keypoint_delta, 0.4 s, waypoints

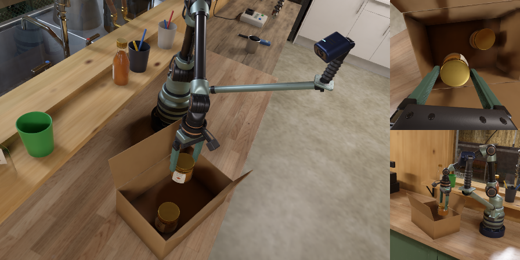R 102 686 565, 0 100 -3, -81 -2 -59, 73. Camera 1762, 14 69 71, 98 -20 0

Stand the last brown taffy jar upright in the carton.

R500579501495500497503500503
